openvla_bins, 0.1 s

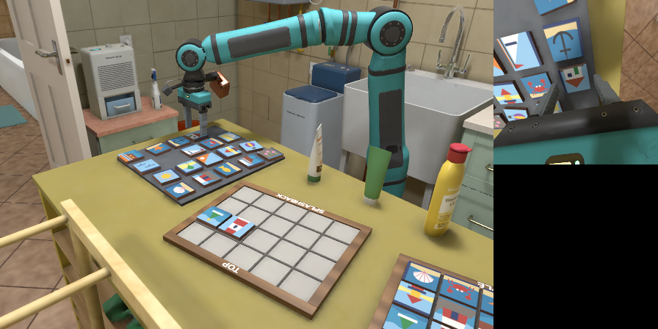R -159 -117 1200, -1 88 47, -69 -35 64, 66. Camera 507, 1 -88 -47

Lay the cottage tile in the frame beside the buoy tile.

128 130 129 128 128 128 154
